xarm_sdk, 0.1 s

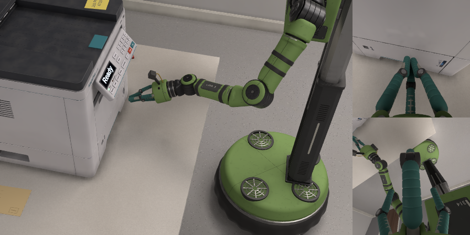R 408 55 1238, 0 0 -100, 0 -100 0, 102. L 639 335 869, 92 22 -32, 35 -81 47, 7. Camera 242 1684 2195, 11 -69 -71, -98 -20 4
right.set_servo_cartesian([408.3, 55.3, 1238.3, -180.0, 0.0, 0.0])
right.set_gripper_position(850)
left.set_servo_cartesian([639.4, 335.1, 868.7, 123.8, -55.3, 74.6])
left.set_gripper_position(61)

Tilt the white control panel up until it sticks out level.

right.set_servo_cartesian([409.6, 55.4, 1237.7, -180.0, 0.0, 0.0])
left.set_servo_cartesian([630.8, 338.4, 926.8, 100.4, -59.6, 94.9])
left.set_gripper_position(0)
